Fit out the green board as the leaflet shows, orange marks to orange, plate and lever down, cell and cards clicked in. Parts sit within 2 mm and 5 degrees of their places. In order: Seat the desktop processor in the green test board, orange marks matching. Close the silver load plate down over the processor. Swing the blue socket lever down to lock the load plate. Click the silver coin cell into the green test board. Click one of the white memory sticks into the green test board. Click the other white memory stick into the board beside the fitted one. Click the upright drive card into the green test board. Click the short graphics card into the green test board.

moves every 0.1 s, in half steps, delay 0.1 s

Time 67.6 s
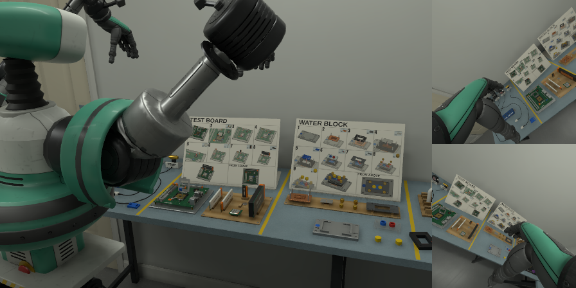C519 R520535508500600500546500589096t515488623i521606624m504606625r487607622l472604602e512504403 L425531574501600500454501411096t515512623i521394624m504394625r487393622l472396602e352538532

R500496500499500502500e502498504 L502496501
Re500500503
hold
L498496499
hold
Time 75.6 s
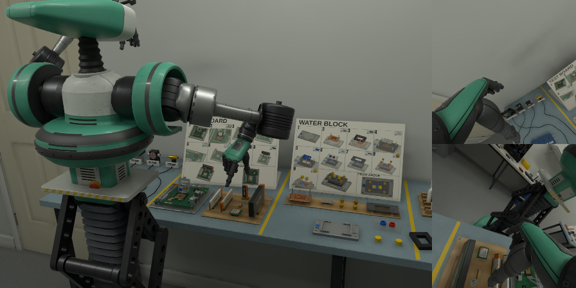C519 R513642571494599509438503422072t515488623i515606624m506544575r490540566l479539560e538573510 L412529662501600501467501406096t515512623i521394624m504394625r487393622l472396602e346537611

R490514497499464504500e496502523
R494508498499474504500e496504517
R496504499499486502500e498500512
R497502497500494500500
R498500499500498500500
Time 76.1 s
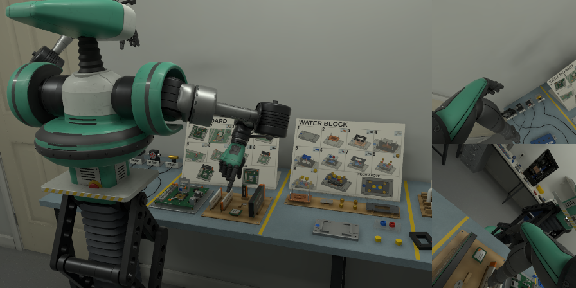C519 R510645570487599505463500407072t515488623i515606624m506544575r490540566l479539560e537574516 L412529662501600501467501406096t515512623i521394624m504394625r487393622l472396602e346537611

hold
hold
R499526502t500501500i500499500
R500554500t500506502i500494502
R498576499t500512501i500489501
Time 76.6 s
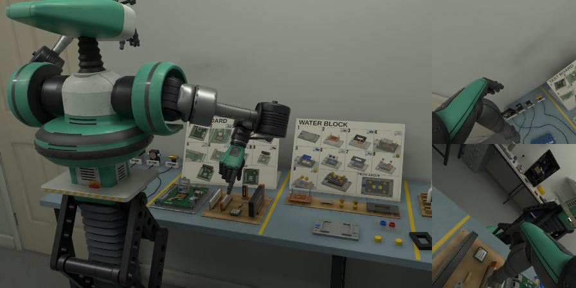C519 R509649570487599505464500407070t515489623i515604624m506544575r490540566l479539560e537574517 L412529662501600501467501406096t515512623i521394624m504394625r487393622l472396602e346537611

R498580499t500514500i500485498
R498572499t500511498i500488496
R501558498t500509493i500490489
R501542498t500511486i500489485
R500530497t501510485i501491487
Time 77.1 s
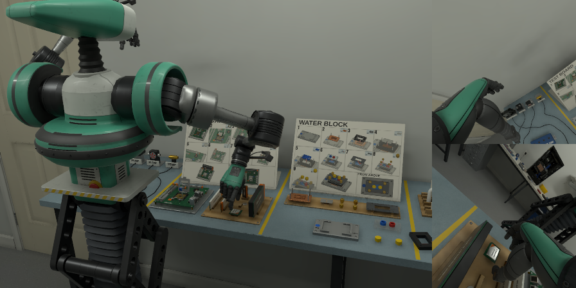C519 R509667570487599505464500407041t515508620i516583617m506544575r490540566l479539560e533582520 L412529662501600501467501406096t515512623i521394624m504394625r487393622l472396602e346537611

R500514500t500504491i501497493
R500504500t500502496i500502500
Rt500506498i500496499m500500498r500500499l500500499
Rt500502499i500498500m500500499
Rt500503500i500497499
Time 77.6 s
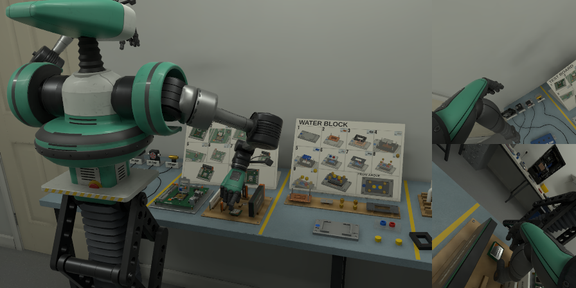C519 R509670570487599505464500407027t516518607i516576608m506544574r490540566l479539560e532583521 L412529662501600501467501406096t515512623i521394624m504394625r487393622l472396602e346537611

Rt500499499i500501500m500500501
Rr500500501
hold
R500502500500502500500
R502516501500508500500
R503530503502512501500
R502534501
R500526500500504500500
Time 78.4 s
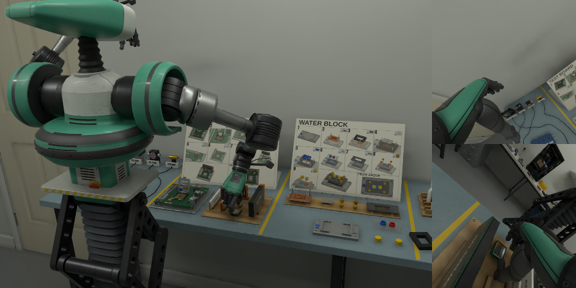C519 R510673571487599506460500408027t516517606i516576607m506544574r490540566l479539559e531585521 L412529662501600501467501406096t515512623i521394624m504394625r487393622l472396602e346537611

R500514500
hold
hold
R498500499
hold
hold
